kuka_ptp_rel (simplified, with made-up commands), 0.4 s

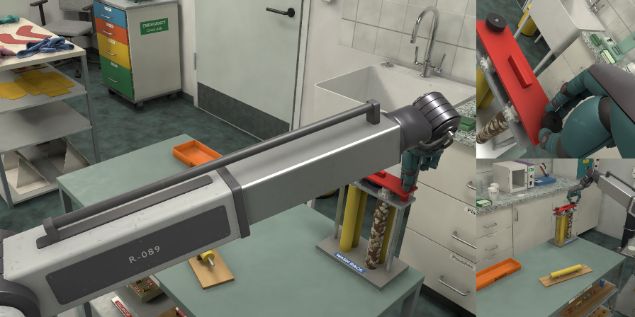R joints 1 101 268 26 -75 -48, 852 77 274, 1 -1 -100, 69 72 -1, 20, tips 16 31 121, 24 65 122, 7 66 122, -8 28 66, -17 31 58. Torso joints 686. Base. Camera 147 -568 818, 37 79 -49, 91 -41 2

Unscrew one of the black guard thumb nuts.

PTP_REL {A1 1.01, A2 -0.39, A3 30.5, A4 5.64, A5 -9.16, A6 -15.44}
GRIP(4.6)
SET_thumb({thumb_x -1.0, thumb_y 0.4, thumb_z -0.1})
SET_ring({ring_x 0.1, ring_y 0.0, ring_z -1.3})
SET_little({little_x -0.3, little_y 0.8, little_z -1.0})
